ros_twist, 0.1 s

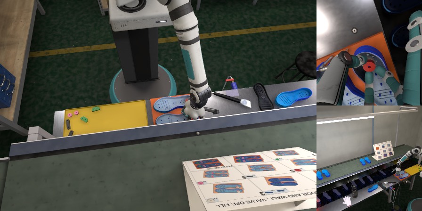R 577 233 41, 0 0 -100, 22 -98 0, 24, tips 0 -20 146, 102 -33 138, 12 16 146, -12 16 146, -98 -32 140. Base. Camera 962 6 1035, -43 6 -90, 14 99 0

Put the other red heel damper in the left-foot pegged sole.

twist: {linear: {x: -0.005, y: 0.005, z: 0.011}, angular: {x: -0.01, y: 0.03, z: 0.00}}
gripper: {position: 0.027}
thumb: {thumb_x: 0.000, thumb_y: 0.000, thumb_z: 0.000}
index: {index_x: 0.000, index_y: 0.000, index_z: 0.000}
middle: {middle_x: 0.000, middle_y: 0.000, middle_z: 0.000}
ring: {ring_x: 0.000, ring_y: 0.000, ring_z: 0.000}
little: {little_x: 0.000, little_y: 0.000, little_z: 0.000}
cmd_vel: {linear: {x: 0.000, y: 0.000}, angular: {z: 0.00}}
